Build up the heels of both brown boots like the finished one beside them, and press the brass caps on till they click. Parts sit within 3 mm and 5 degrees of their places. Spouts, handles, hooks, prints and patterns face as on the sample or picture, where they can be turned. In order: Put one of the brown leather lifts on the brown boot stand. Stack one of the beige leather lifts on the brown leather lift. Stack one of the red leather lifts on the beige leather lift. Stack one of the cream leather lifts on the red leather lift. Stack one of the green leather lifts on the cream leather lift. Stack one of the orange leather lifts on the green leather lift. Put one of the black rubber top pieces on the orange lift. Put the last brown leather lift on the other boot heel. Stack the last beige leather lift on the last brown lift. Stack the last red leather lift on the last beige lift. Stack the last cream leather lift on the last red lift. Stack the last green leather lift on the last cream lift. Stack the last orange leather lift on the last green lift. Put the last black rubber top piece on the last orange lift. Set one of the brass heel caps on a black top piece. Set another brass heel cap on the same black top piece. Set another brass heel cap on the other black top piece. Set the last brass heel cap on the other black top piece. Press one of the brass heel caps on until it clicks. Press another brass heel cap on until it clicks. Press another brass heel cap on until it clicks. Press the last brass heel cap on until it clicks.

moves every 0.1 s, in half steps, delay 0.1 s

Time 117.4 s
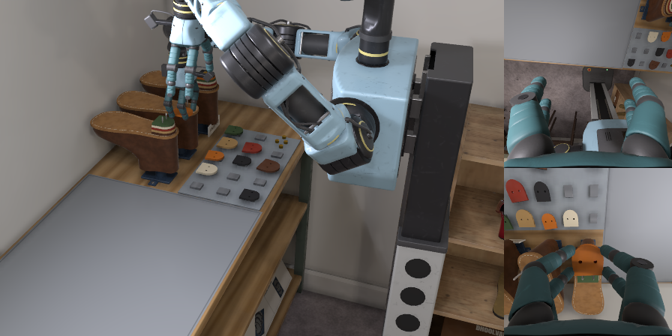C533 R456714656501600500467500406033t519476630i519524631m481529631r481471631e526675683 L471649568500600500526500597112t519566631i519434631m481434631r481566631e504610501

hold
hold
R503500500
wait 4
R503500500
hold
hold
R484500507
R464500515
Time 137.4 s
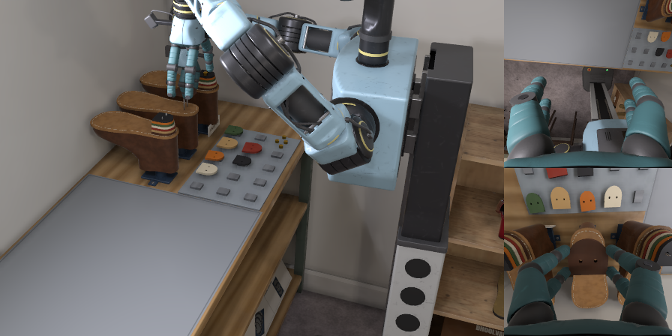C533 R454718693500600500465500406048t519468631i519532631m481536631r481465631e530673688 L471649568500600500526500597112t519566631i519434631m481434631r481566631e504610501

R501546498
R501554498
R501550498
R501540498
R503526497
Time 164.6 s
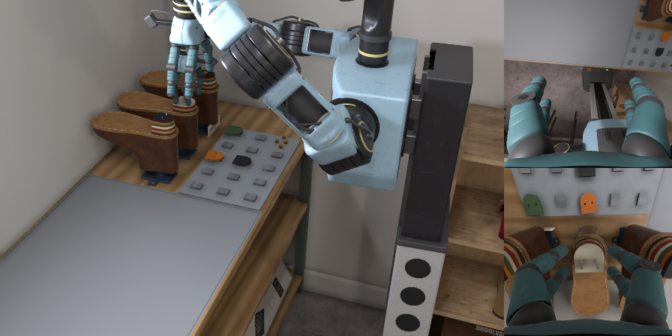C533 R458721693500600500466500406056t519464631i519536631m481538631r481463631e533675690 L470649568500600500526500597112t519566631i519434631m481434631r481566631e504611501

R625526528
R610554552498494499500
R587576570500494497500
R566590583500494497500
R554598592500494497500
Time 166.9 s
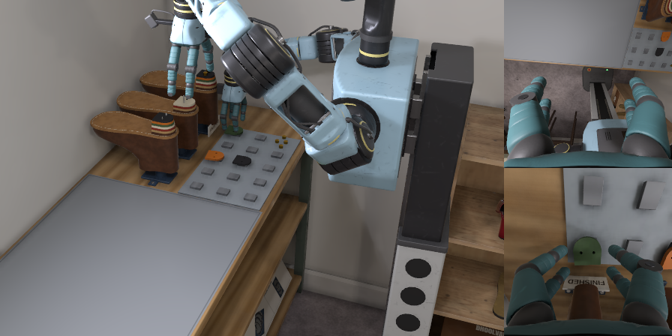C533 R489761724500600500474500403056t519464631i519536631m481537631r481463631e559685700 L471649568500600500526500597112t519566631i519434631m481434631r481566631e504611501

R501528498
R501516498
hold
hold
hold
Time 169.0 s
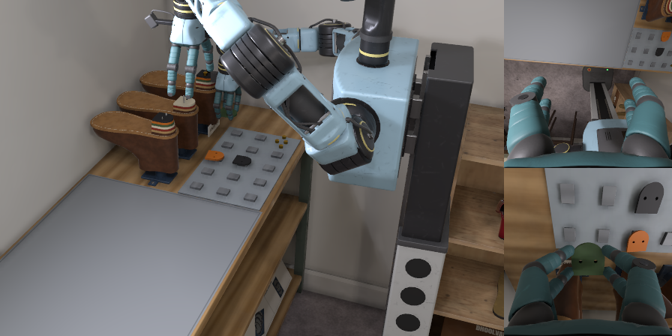C533 R484743712499600501472500404036t519474631i519526631m481530631r481470631e560680701 L471649568500600500526500597112t519566631i519434631m481434631r481566631e504611501

R465390414498506499500
R459392414
R454396418500506500500
R446410427
R443428437
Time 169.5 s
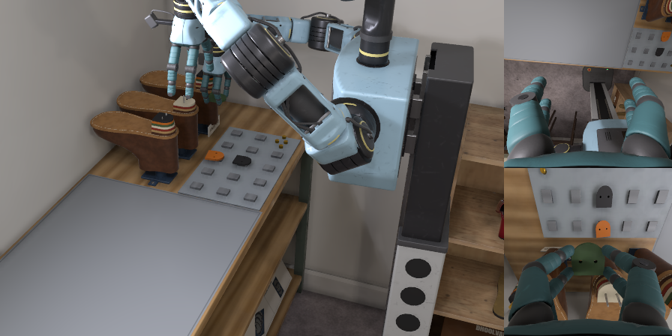C533 R476723696500600500468500405036t519474631i519526631m481530631r481470631e553676701 L471649568500600500526500597112t519566631i519434631m481434631r481566631e504611501

R449450455
R462470471
R477484484
hold
hold
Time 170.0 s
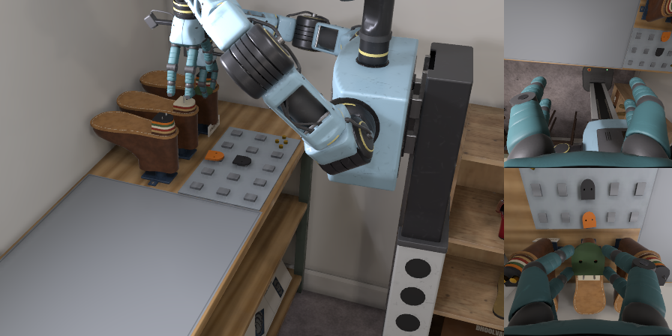C533 R467715689500600500467500406036t519474631i519526631m481530631r481470631e543674696 L471649568500600500526500597112t519566631i519434631m481434631r481566631e504611501

hold
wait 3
R483498504
R463500513
R441500521
R431504523500502500500
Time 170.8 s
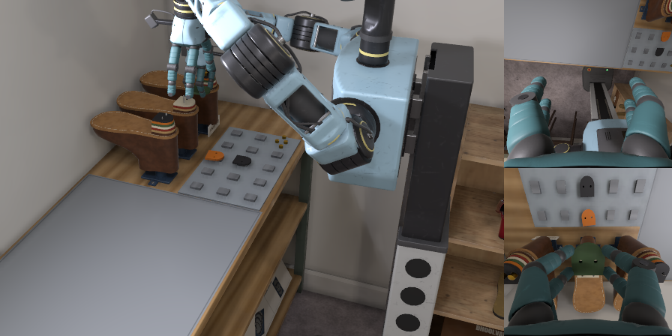C533 R465715690500600500467500406036t519474631i519526631m481530631r481470631e540674695 L471649568500600500526500597112t519566631i519434631m481434631r481566631e504611501

R442510520
R461518512
R479522506
R492522501
R500526500
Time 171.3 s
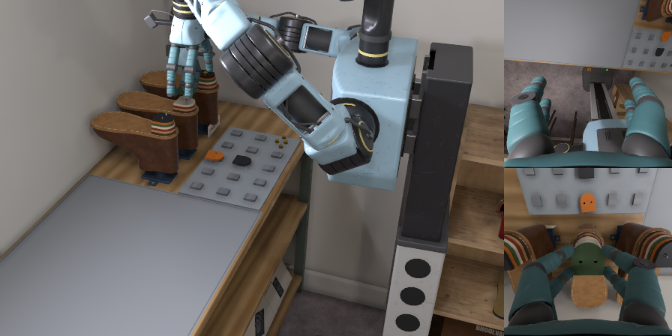C533 R455717693500600500466500406036t519474631i519526631m481530631r481470631e530673688 L471649568500600500526500597112t519566631i519434631m481434631r481566631e504611501

R501530498
R501532498
R501528498
R501520498
hold
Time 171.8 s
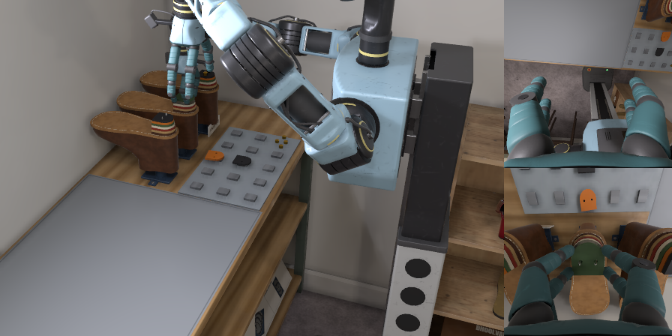C533 R454723693500600500466500406036t519474631i519526631m481530631r481470631e530675687 L471649568500600500526500597112t519566631i519434631m481434631r481566631e504611501

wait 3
Rt500506499i500491498m500489498r500511498
R503500500t500502500i500497500m500496500r500504500
Rt500499500i500501500m500501500r500499500
R504496498t500497500i500503500m500503500r500497500
R505480497t500495500i500505500m500505500r500495500
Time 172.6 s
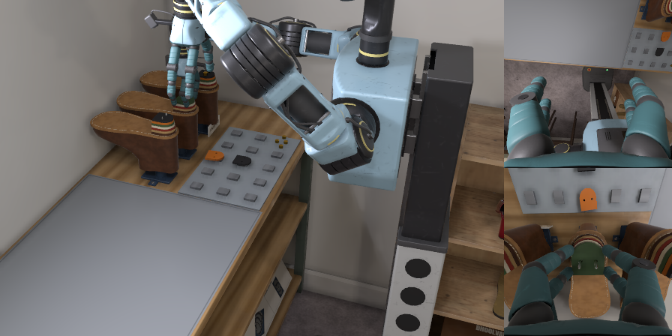C533 R454724694500600500466500406038t519473631i519528631m481531631r481469631e531675687 L471649568500600500526500597112t519566631i519434631m481434631r481566631e504611501

R515464494t500492500i500508500m500506500r500494500
R548462483500498500500t500494500i500506500m500502500r500497500
R582474470500496500500i500503500r500499500
R606508463500494500500
R609542463500492500500
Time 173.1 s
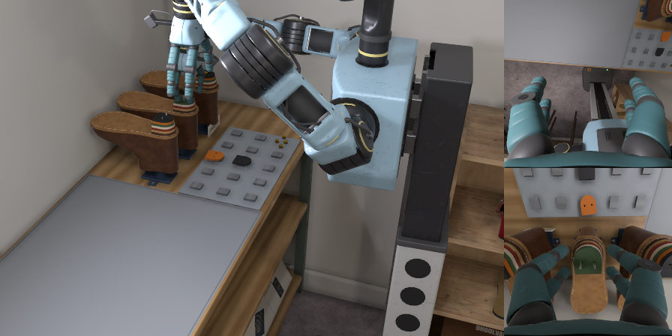C533 R459720692500600500467500406054t519465631i519535631m481536631r481464631e536675692 L471649568500600500526500597112t519566631i519434631m481434631r481566631e504611501

R587582468498490499500
R559610476498488499500
R535630483497488497500
R520636488498488499500
R515628492
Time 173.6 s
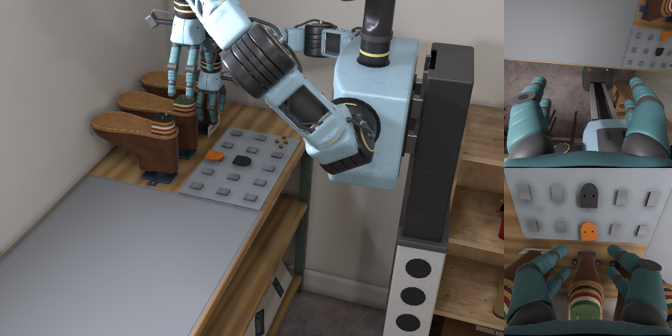C533 R474735686499600500473500404054t519465631i519535631m481536631r481464631e550681698 L471649568500600500526500597112t519566631i519434631m481434631r481566631e504611501

R511612493500492500500
R507584495
R504558495
R503532497
R503516497
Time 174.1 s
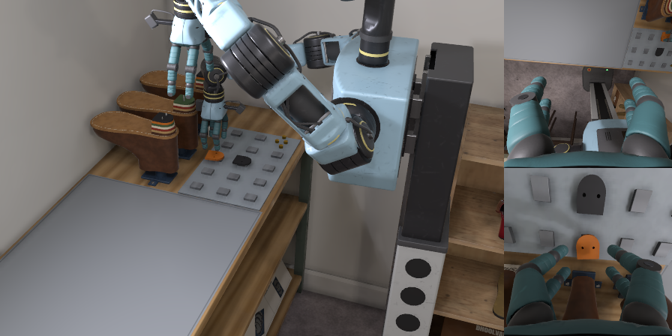C533 R476755685500600500478500402054t519465631i519535631m481536631r481464631e551687696 L471649568500600500526500597112t519566631i519434631m481434631r481566631e504611501

hold
hold
hold
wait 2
R500512500
R500528500
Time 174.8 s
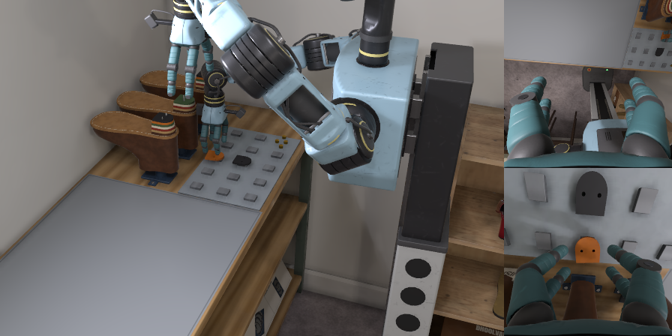C533 R476757685500600500478500402054t519465631i519535631m481536631r481464631e551688695 L471649568500600500526500597112t519566631i519434631m481434631r481566631e504611501

R501540498
R501542498
R503536500
R501528498
R501518498
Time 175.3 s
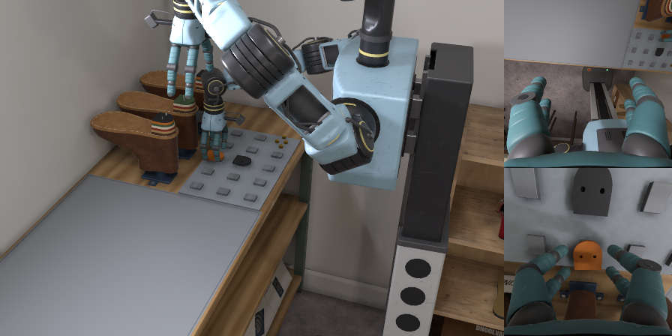C533 R476764685500600500478500402054t519465631i519535631m481536631r481464631e550691694 L471649568500600500526500597112t519566631i519434631m481434631r481566631e504611501

hold
hold
hold
hold
R503496500t500505500i500495500m500495500r500505500
hold
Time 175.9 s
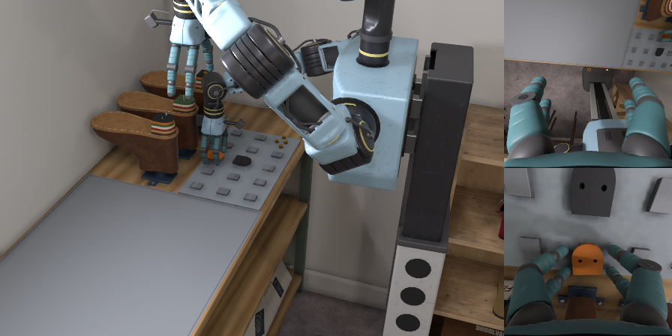C533 R476766685500600500478500402054t519465631i519535631m481536631r481464631e549691693 L471649568500600500526500597112t519566631i519434631m481434631r481566631e504611501

Rt500505500i500495500m500495500r500505500
Rt500505500i500495500m500495500r500505500
R501496498t500505500i500495500m500495500r500505500
R501494498t500505500i500495500m500494500r500505500
R501478498t500505500i500494500m500500499r500500499
